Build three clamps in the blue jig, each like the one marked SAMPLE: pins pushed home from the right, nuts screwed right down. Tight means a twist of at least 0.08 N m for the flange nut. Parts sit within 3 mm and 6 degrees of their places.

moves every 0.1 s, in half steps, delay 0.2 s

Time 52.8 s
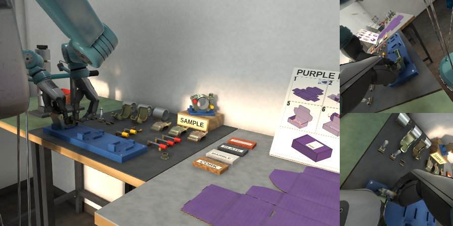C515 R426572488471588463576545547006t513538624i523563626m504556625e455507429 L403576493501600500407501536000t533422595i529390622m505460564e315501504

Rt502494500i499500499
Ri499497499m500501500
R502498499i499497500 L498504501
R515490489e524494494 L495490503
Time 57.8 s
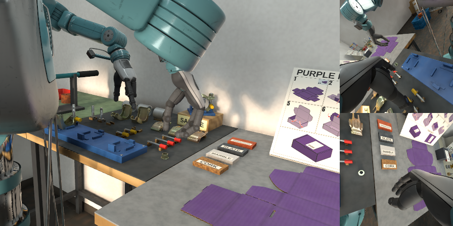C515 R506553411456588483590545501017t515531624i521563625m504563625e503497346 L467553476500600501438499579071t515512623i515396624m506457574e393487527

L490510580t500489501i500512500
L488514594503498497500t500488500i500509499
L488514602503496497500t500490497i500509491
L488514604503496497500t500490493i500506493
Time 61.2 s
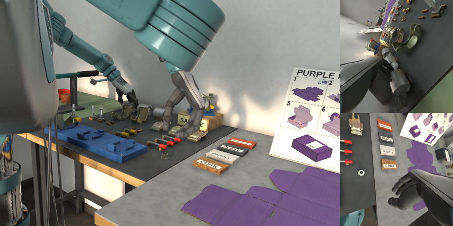C515 R506553411456588483590545501017t515531624i521563625m504563625e503497346 L460578565522593531418500557039t515490615i516415616m506457574e391496522

Lt501489493i501511493
Lt501491497i501510497
Lt501497499i501506499
Li501505500
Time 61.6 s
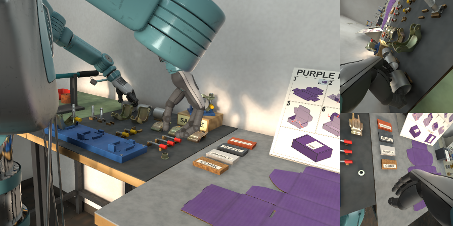C515 R506553411456588483590545501017t515531624i521563625m504563625e503497346 L460578565522593531418500557025t516481607i516425608m506457574e391496522

Lt500499500
hold
Lt500496500i500501500
Lt500500499
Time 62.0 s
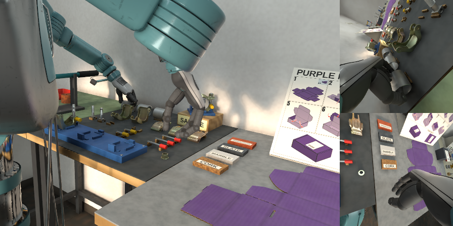C515 R506553411456588483590545501017t515531624i521563625m504563625e503497346 L460578565522593531418500557018t517477606i517432608m506457574e391496522

Lt500498499i500504499m500500499
Lt501496499i501506498m500500497
Lt501495499m500500497
Lt501498501i500498501m500500502
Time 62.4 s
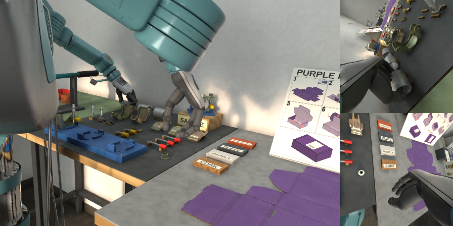C515 R506553411456588483590545501017t515531624i521563625m504563625e503497346 L460579565522593531418500557015t517475606i517434608m506457574e391496522

L499484502t500500501
L500458500
L505434487i499498500
L514424462
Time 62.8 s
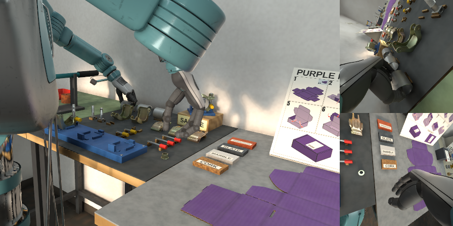C515 R506553411456588483589545501017t515531624i521563625m504563625e503497346 L460578565521593531418500557011t518472606i518435608m506457573e390495523

L523430434
L529446410e467446514
L532458399e482454512
L535460397
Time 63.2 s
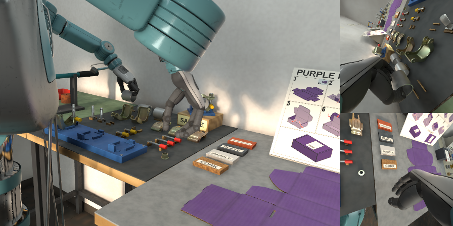C515 R506553411456588483590545501017t515531624i521563625m504563625e503497346 L462563558521593531418499557012t518472607i517433608m506457574e380484527

L535462396t499501500
L535462396
L532462399
L531462403
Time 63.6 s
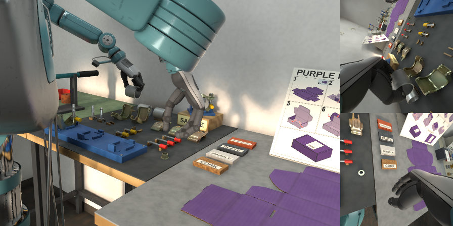C515 R506553411456588483589545501017t515531624i521563625m504563625e503497346 L469555537521592531418499557012t517473607i517433608m506457574e378477529

L530468417
L522476438
L514484462
L505494483i500501500
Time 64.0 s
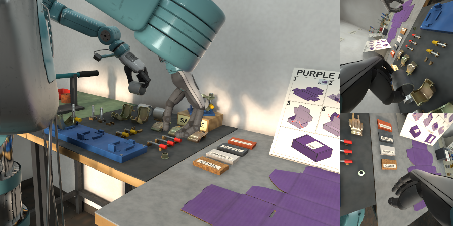C515 R506553411456588483590545501017t515531624i521563625m504563625e503497346 L476547517521593531418500557013t517473607i517433608m506457574e381478529

L501498496t500499500
hold
Lt501499499
hold
